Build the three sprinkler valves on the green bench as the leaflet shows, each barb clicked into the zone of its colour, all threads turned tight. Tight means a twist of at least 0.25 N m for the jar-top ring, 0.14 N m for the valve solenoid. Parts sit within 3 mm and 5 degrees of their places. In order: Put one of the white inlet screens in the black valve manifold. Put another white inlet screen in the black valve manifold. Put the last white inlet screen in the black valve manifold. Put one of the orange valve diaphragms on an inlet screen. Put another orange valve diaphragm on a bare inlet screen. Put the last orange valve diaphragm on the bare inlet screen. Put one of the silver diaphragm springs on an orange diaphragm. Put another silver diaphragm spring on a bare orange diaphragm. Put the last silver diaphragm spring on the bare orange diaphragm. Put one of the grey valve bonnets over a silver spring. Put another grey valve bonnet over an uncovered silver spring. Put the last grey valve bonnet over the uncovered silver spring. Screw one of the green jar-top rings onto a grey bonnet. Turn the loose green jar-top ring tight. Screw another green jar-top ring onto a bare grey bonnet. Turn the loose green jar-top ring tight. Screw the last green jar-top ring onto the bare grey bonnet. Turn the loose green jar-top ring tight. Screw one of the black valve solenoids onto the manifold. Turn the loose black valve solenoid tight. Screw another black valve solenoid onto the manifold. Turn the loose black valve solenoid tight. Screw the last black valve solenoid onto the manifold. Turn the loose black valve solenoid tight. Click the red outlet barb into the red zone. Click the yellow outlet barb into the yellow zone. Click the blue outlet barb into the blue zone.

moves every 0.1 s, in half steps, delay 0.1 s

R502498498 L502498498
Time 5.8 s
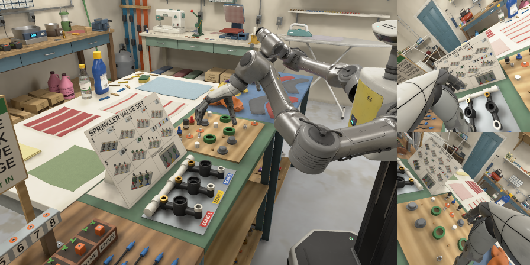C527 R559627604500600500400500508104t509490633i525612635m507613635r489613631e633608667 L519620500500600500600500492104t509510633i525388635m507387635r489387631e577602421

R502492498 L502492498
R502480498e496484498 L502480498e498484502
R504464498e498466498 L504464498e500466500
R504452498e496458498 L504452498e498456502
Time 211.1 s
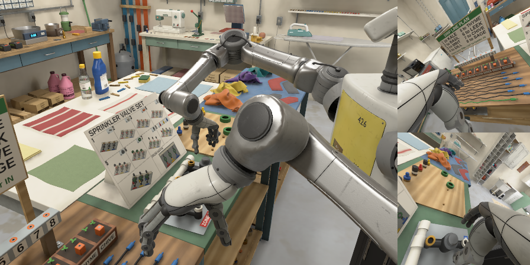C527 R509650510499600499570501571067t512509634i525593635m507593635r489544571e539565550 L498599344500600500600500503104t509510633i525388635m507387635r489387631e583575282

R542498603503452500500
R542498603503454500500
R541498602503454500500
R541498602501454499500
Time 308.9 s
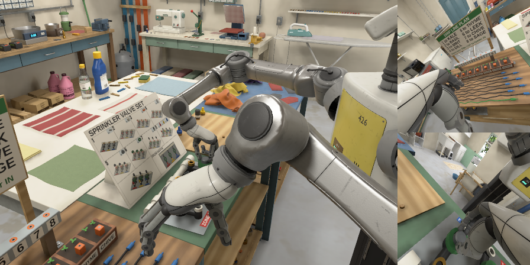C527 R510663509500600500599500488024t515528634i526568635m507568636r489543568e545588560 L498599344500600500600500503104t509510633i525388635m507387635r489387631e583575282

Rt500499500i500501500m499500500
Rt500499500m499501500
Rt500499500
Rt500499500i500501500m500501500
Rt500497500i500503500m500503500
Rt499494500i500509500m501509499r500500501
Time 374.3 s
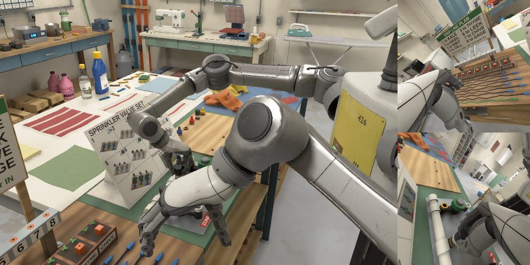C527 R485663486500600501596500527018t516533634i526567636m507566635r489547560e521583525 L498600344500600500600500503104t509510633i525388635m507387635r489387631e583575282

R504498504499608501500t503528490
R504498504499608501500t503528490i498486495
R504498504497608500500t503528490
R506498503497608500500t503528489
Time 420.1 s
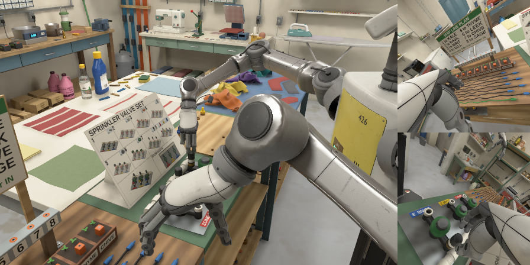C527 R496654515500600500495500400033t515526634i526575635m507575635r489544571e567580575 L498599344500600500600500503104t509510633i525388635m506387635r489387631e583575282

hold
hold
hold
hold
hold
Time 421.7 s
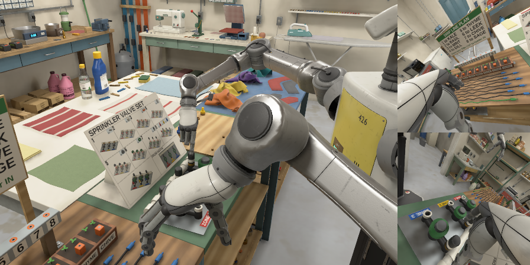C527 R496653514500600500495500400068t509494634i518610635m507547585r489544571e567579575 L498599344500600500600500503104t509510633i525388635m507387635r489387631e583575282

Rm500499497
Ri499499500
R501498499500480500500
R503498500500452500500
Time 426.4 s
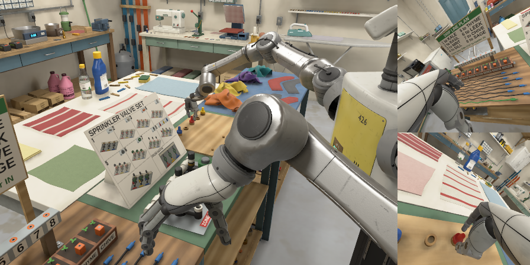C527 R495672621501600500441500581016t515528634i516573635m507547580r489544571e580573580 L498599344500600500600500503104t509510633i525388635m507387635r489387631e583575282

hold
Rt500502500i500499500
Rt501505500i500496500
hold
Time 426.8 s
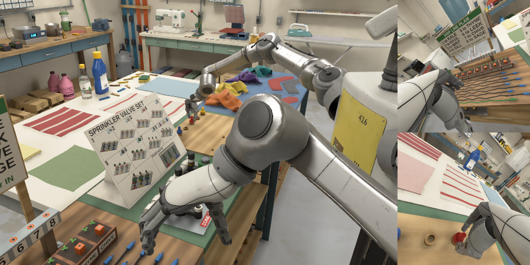C527 R495672621500600500441500581015t515529634i516573635m507547580r489544571e580574580 L498599344500600500600500503104t509510633i525388635m507387635r489387631e583575282

Rt501504500i500495500
Rt500504500i500495500
Rt500504500i500495500
Rt501504500i501495500
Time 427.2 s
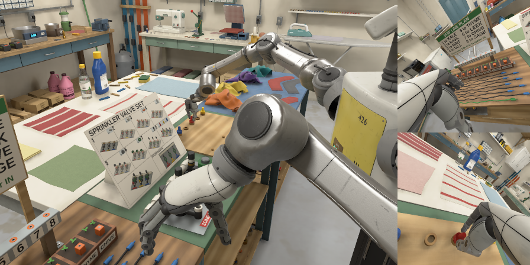C527 R495672621500600500441500581007t516534634i516568635m507547580r489544571e580574580 L498599344500600500600500503104t509510633i525388635m507387635r489387631e583575282

Rt501504500i501495500
Rt500501500i500499500
Rt501506498i501494498m500500498r500500499
Rt501511496i502489496m500500496r500500497
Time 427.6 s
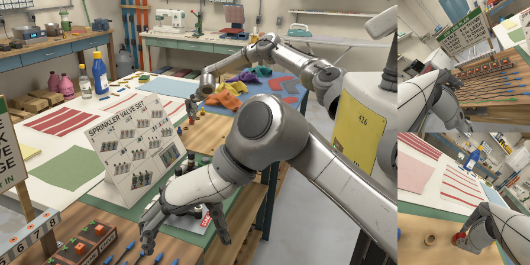C527 R495672621500600500441500581003t516536635i517564636m507547580r489544571e580574580 L498599344500600500600500503104t509510633i525388635m507387635r489387631e583575282

Rt501514495i502486495
Rt501513495i502487495m500500497r500500497
Rt501514496i502486495m500500497r500500497
Rt501514496m500500497r500500497
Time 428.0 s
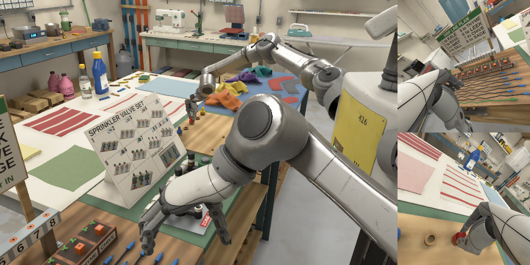C527 R495672621500600500441500581001t516538634i517563635m507548577r489544568e580574580 L498599344500600500600500503104t509510633i525388635m507387635r489387631e583575282

Rt501514496m500500497r500500497
Rt501514496m500500497r500501497
R503494497t501514495m500500497r500501497
R502470496t501514495m500500497r500501497
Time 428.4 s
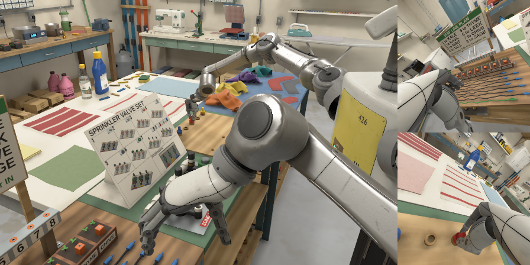C527 R495672621500600500441500581001t516538634i517563635m507548573r489544564e580574580 L498599344500600500600500503104t509510633i525388635m507387635r489387631e583575282

R502442493t501514495m500500497r500501498
R503416480t501514496m500500497
R505406462500498500500t501514496m500501497r500502499
R505416438t501514496
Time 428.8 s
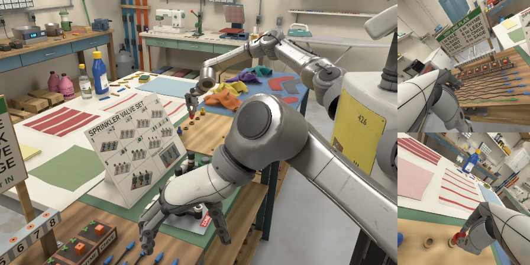C527 R495661619500600501441500581001t516538634i517563635m507548569r489545561e584568581 L498599344500600500600500503104t509510633i525388635m507387635r489387631e583575282

R505436415499498499500t501514495
R506460401499498499500t501514495
R504480394499498499500
R504490391499498499500t501513495e492486494
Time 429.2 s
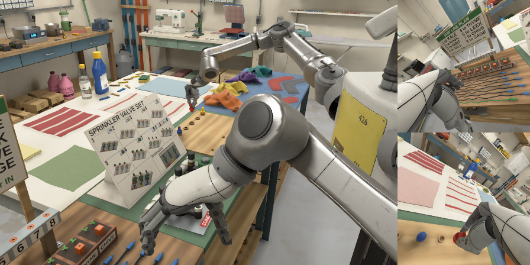C527 R496647603499600501440499580002t516538634i517563635m507549567r489547560e591561581 L498599344500600500600500503104t509510633i525388635m507387635r489387631e583575282

R507496388499496499500t501513496
R506498387t501514496
R507500388
R507500388499498499500
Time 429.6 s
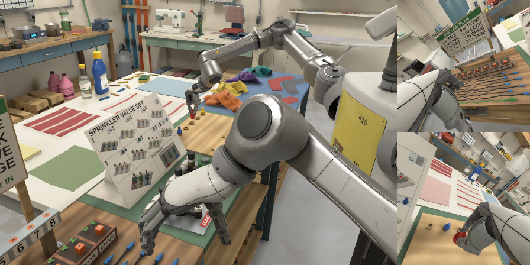C527 R496646579499600501438499579002t516538634i517563635m507549567r489547560e590559580 L498599344500600500600500503104t509510633i525388635m507387635r489387631e583575282

R507500388499496499500
R506500390
R506498390500498497500
R506500387e430502475
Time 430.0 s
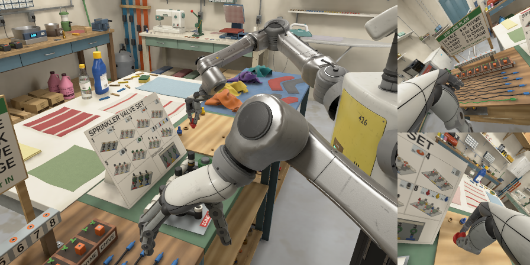C527 R498646555499600500437499578002t516538634i517563635m507549567r489547560e582560578 L498599344500600500600500503104t509510633i525388635m507387635r489387631e583575282

R506500387499498499500e426498468
R506500390499496499500
R507498391
R507498391500498500500
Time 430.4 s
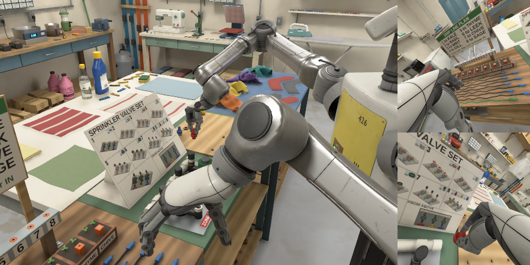C527 R499646530500600500436500577002t516538634i517563635m507549567r489547560e567560572 L498599344500600500600500503104t509510633i525388635m507387635r489387631e583575282

R506498393500498500500
R506500393500498497500
R507500391499496499500e417510430
R507500391e419508420
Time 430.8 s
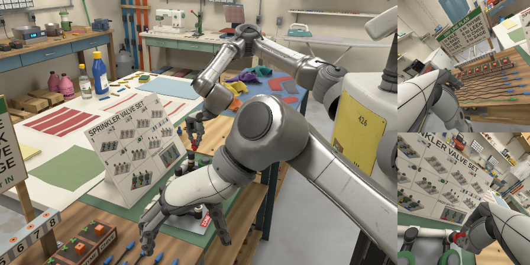C527 R500646507500600500435500576002t516538634i517563635m507549567r489547560e549562560 L498599344500600500600500503104t509510633i525388635m507387635r489387631e583575282

R507498391500498500500e423508416
R507498394
R506498393500498500500
R506500393499496499500
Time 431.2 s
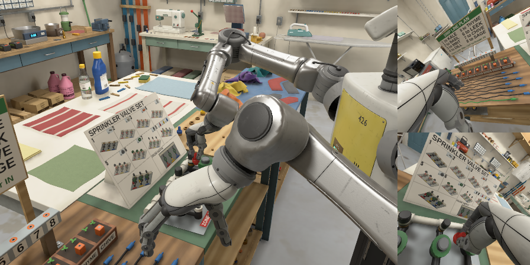C527 R501646483500600501434499575002t516538634i517563635m507549567r489547560e532564541 L498599344500600500600500503104t509510633i525388635m507387635r489387631e583575282

R506506395
R506512401499498501500e457516405
R508522410499498501500e466500400
R506534431e475506416
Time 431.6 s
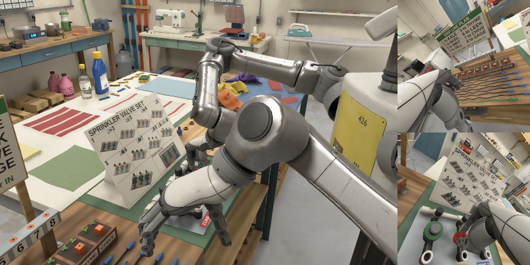C527 R502649456500600501432500573002t516538634i517563635m507549567r489547560e519567514 L498599343500600500600500503104t509510633i525388635m507387635r489387631e583575282

R504544452500498500500
R503548477
R502544496
R503526503
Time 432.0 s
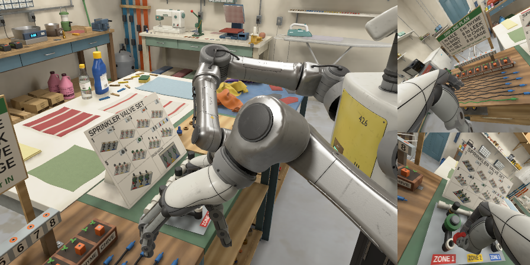C527 R502657447500600501431499573002t516538634i517563635m507549567r489547560e516571505 L498599343500600500600500503104t509510633i525388635m507387635r489387631e583575282

hold
hold
hold
hold
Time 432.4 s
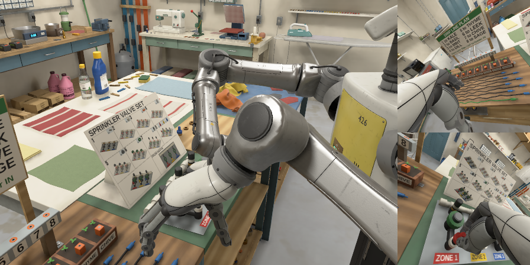C527 R503661447500600501431500573002t516538634i517563635m507549567r489547560e516574505 L498599343500600500600500503104t509510633i525388635m507387635r489387631e583575282

hold
R501500504
R501500507
hold
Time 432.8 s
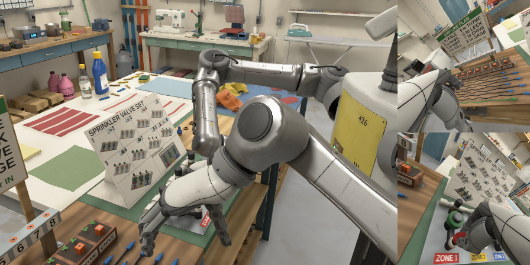C527 R502661447500600501431500573002t516538634i517563635m507549567r489547560e516574505 L498599343500600500600500503104t509510633i525388635m507387635r489387631e583575282

hold
hold
R503502500
R504504499
R504510499
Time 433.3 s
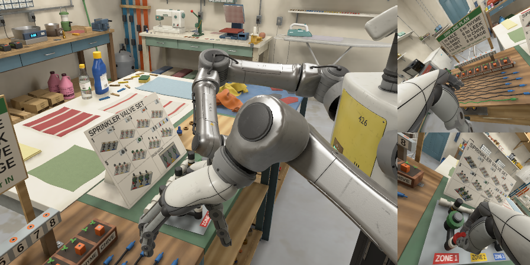C527 R502661447500600501431500573002t516538634i517563635m507549567r489547560e516574505 L498599343500600500600500503104t509510633i525388635m506387635r489387631e583575282

R504514502
R503514503
R501512501
R501506501
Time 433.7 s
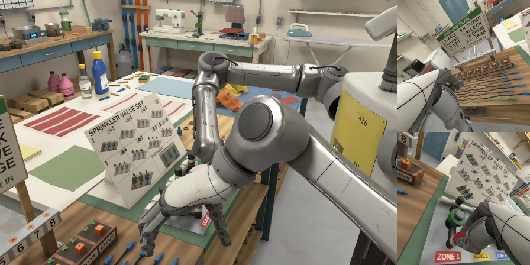C527 R503664447500600501431500573002t516538634i517563635m507549567r489547560e516576505 L498599343500600500600500503104t509510633i525388635m507387635r489387631e583575282

hold
hold
R501504501t503517494i503484494m500500501
R501508501t504527489i505475489
R501512501t504530487i505472487
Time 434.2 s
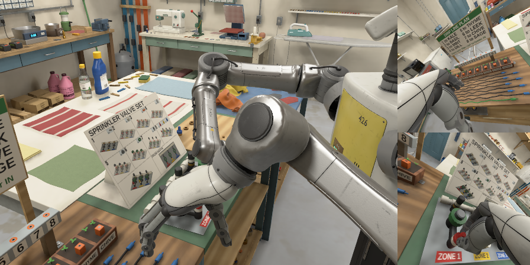C527 R503665447500600501431500573002t516538634i517563635m507549568r489547560e516577504 L498599343500600500600500503104t509510633i525388635m507387635r489387631e583575282

R503516503t505530487i506471487
R503520503t504530487
R503524503t503529487i506470486m500500499
Rt503529487
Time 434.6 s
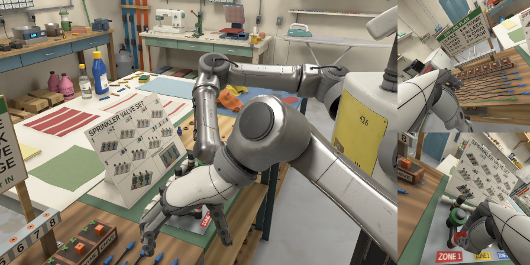C527 R503666447500600501431499573001t517539634i517563635m507549568r489547560e516577504 L499599343500600500600500503104t509510633i525388635m507387635r489387631e583575282

R500522503499500499500t503529487
Rt503529487
Rt503529487
R501520501t503529487
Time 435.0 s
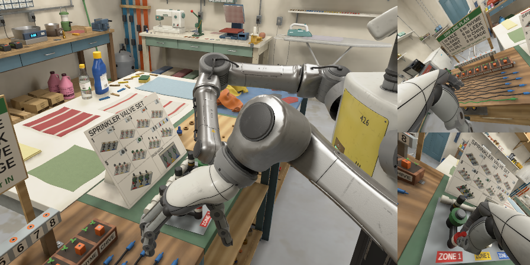C527 R503666447499600501431499573001t517539634i517563635m507549567r489547560e516577504 L499599343500600500600500503104t509510633i525388635m507387635r489387631e583575282

R501514501t503529487
R501506501t503529487
R500496503t503529487
R500490503t503529487
R503492503t504530487
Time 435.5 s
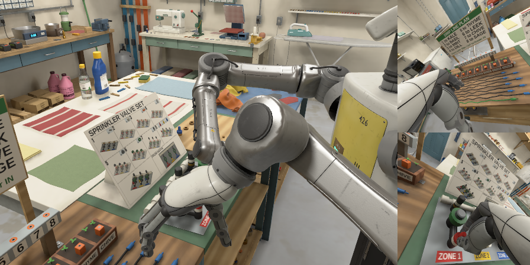C527 R503665447500600500431500573001t517539634i517562635m507549567r489547560e516577504 L498600343500600500600500503104t509510633i525388635m507387635r489387631e583575282

Rt504530486i506472486
R501492501t504530486
Rt504530486
Rt502523491i504478491
Rt501508498i501492498
Rt500499500i500501500
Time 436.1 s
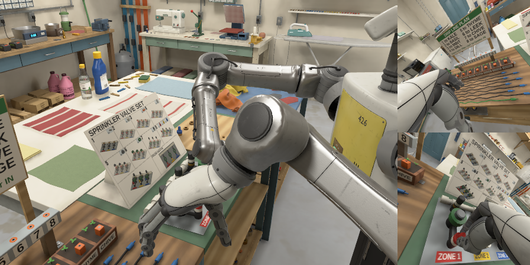C527 R503665447500600500431500573001t517538634i517562635m507549567r489547560e516577504 L498599343500600500600500503104t509510633i525388635m506387635r489387631e583575282

hold
Rt500500499i500501499
hold
Rt500499500i500503500
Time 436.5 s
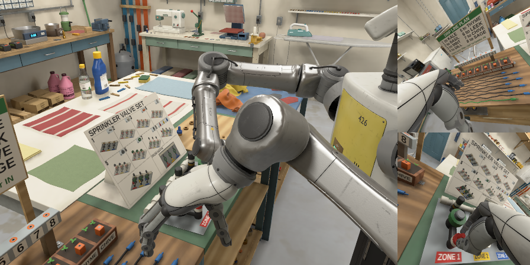C527 R503664447500600500431500573005t516535634i517564635m507549567r489547560e516576505 L498599343500600500600500503104t509510633i525388635m507387635r489387631e583575282

Rt499494500i499507500m500498503r500499503
Rt499493500i499508500m500500505r500497506
Rt499495500i499505500m500499509r500497507
Rm499500505r500498507
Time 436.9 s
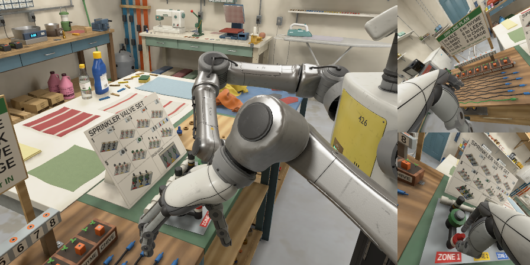C527 R503664447500600500431500573014t515530634i516571635m507548571r489545565e516576505 L498599343500600500600500503104t509510633i525388635m507387635r489387631e583575282

Rt500501500
R503496503t500501500m500500502r500500503
R503474503r500500502
R503450503
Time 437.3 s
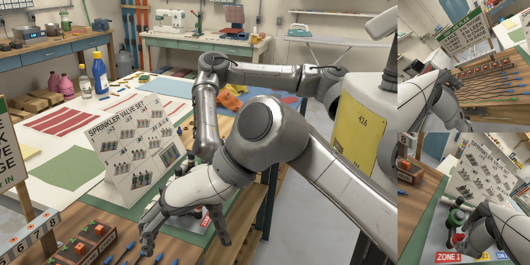C527 R503663447500600500431500573014t515530634i516572635m507547576r489544570e516576505 L498599343500600500600500503104t509510633i525388635m507387635r489387631e583575282

R503434509m500500502
R504430521m499500502
R504442554500502500500m499500502
R503460588500504500500t500499500m500500502
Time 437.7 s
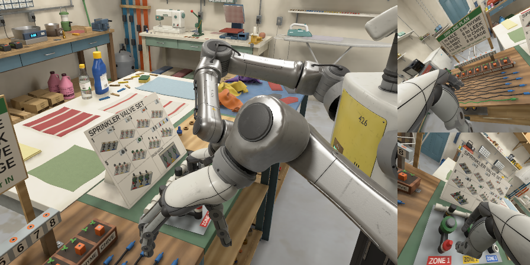C527 R503649451499600500431500573014t515530634i516572635m507547578r489543571e518567509 L498599343500600500600500503104t509510633i525388635m507387635r489387631e583575282

R504478606m500500502
R505490611501504499500
R507496609501506499500
R507498606500506500500
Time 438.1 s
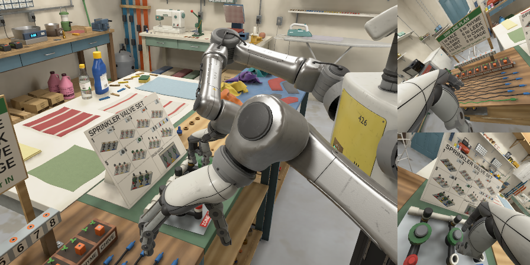C527 R503645474500600500433500575014t515529634i516572635m507547580r489543571e526561530 L498599344500600500600500503104t509510633i525388635m507387635r489387631e583575282

R507498606500504500500
R507498609500504500500
R505498611500506500500
R507498609e577492570
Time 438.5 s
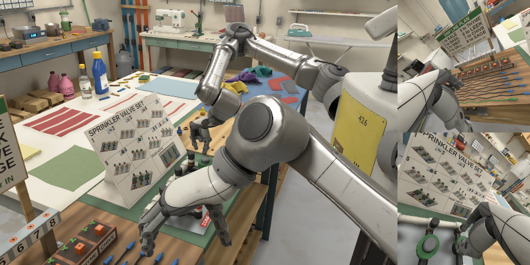C527 R504645497500600499436501577015t515529634i516572635m507547580r489543571e541559551 L498599343500600500600500503104t509510633i525388635m507387635r489387631e583575282

R505498608503504500500e580490567
R505498608501506501500e582496560
R505500608500506500500e583496553
R507500609500504500500
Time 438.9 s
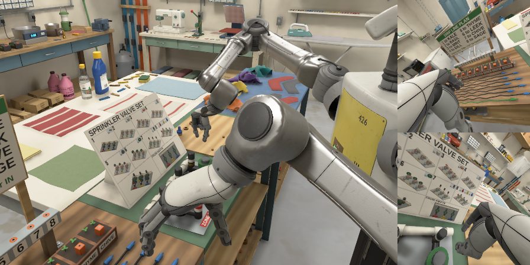C527 R505645524500600500439501579015t515529634i516572635m507547580r489543571e564557569 L498599344500600500600500503104t509510633i525388635m507387635r489387631e583575282

R505498608501504501500
R507498606501504501500
R507498606500504500500
R505498608501506501500
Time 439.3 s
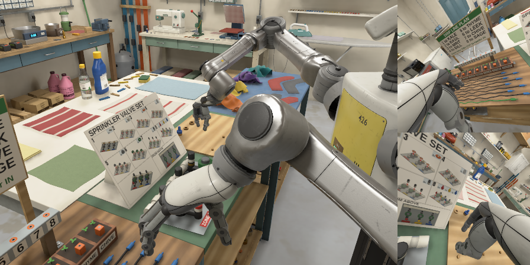C527 R506645545500600500441500581015t515529634i516572635m507547580r489543571e578557576 L498599344500600500600500503104t509510633i525388635m507387635r489387631e583575282

R505496608501506501500
R507498606
R506498605501504501500
R506498605501506501500
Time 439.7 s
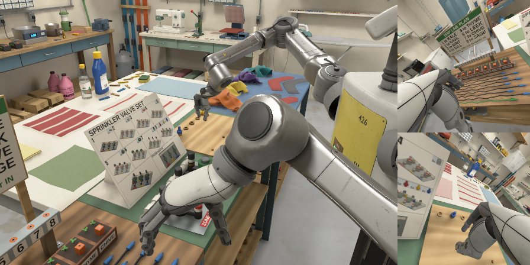C527 R507646569501600500444501583015t515529634i516572635m507547580r489543571e593557580 L498599344500600500600500503104t509510633i525388635m507387635r489387631e583575282

R507496606
R507496606499504501500
R507498606500506503500
R506498605501506501500
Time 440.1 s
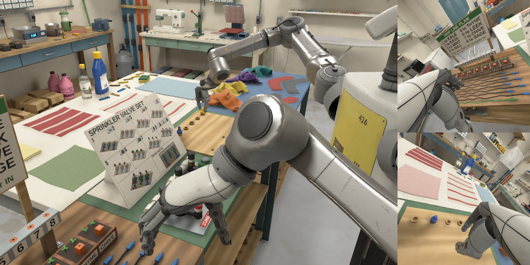C527 R508645593500600499447501585015t515529634i516572635m507547580r489543571e600558581 L498599344500600500600500503104t509510633i525388635m507387635r489387631e583575282

R506498605501504501500
R504498603501504501500
R504498603501504501500
R506498605501504501500
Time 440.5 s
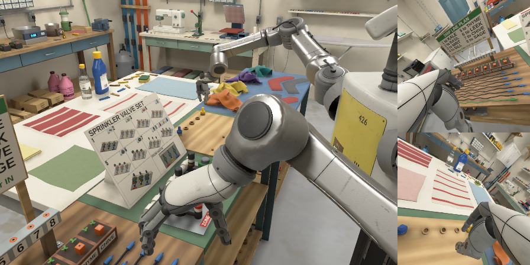C527 R509645617500600499450501586015t515529634i516572635m507547580r489543571e601559582 L498599344500600500600500503104t509510633i525388635m507387635r489387631e583575282

R506504605501506501500e465512498
R504512601
R502520589503504503500
R505538578
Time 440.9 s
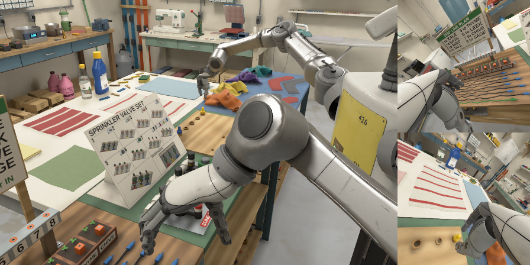C527 R510648642500600499453501588015t515529634i516572635m507547580r489543571e592564582 L498599344500600500600500503104t509510633i525388635m507387635r489387631e583575282

R503550555501502501500
R502558534501502501500
R501558516
R500552503
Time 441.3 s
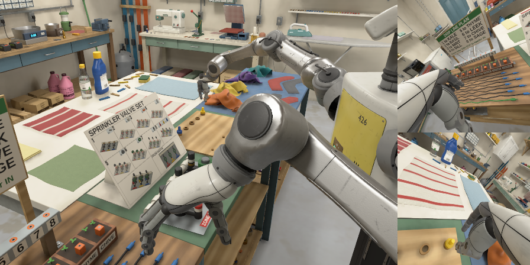C527 R510659652500600499454501589015t515529634i516572635m507547580r489543571e586572582 L498599344500600500600500503104t509510633i525388635m506387635r489387631e583575282

R500532497
hold
hold
hold
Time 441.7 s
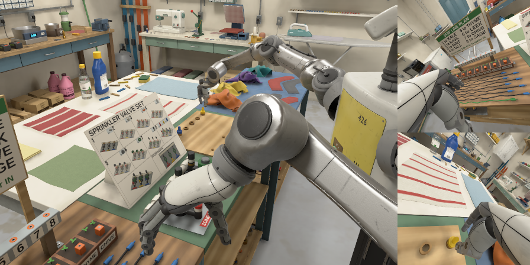C527 R510664652500600500454500589015t515529634i516572635m507547580r489543571e584576582 L498599344500600500600500503104t509510633i525388635m507387635r489387631e583575282

R502498496
hold
R502506496
R499520493
R499530493
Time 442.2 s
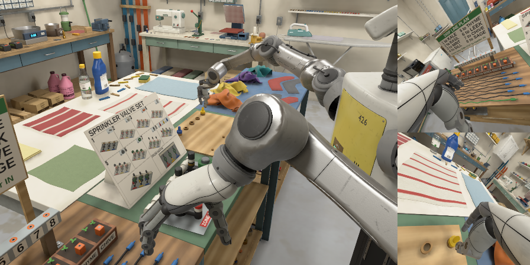C527 R510666652500600500454500589015t515529634i516572635m507547580r489543571e584577582 L498599344500600500600500503104t509510633i525388635m507387635r489387631e583575282

R502532496
R503524497
R501508499
hold
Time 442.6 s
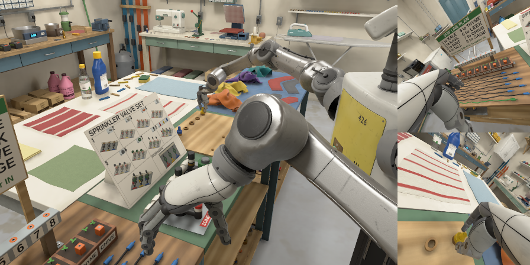C527 R509672651500600499454500589015t515529634i516572635m507547580r489543571e582581581 L498599344500600500600500503104t509510633i525388635m507387635r489387631e583575282

hold
Rt500503500i500497500
Rt501505500i500496500
Ri500496500
Rt501504500i501495500
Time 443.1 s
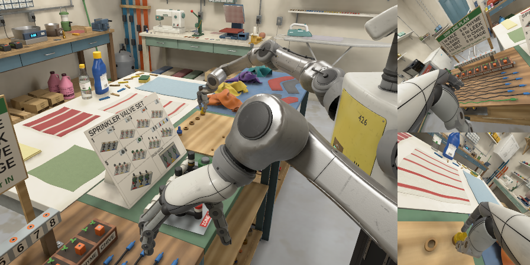C527 R509672651500600500454500589009t516533634i516569635m507547580r489543571e582581581 L498599344500600500600500503104t509510633i525388635m507387635r489387631e583575282

Rt501504500i501495500
Ri500495500
Rt501504500i500495500
Rt501504500i500497500
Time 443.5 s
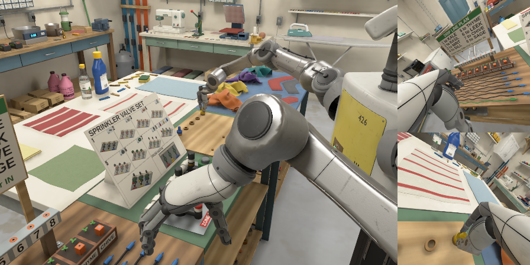C527 R509672651500600500454500589004t516536634i517565636m507547580r489543571e582581581 L498599344500600500600500503104t509510633i525388635m507387635r489387631e583575282

Rt500504499i501496499
R503498497t500508497i501491497m500500497r500500497
Rt501512496i502487495
Rt501512496m500500496r500500497
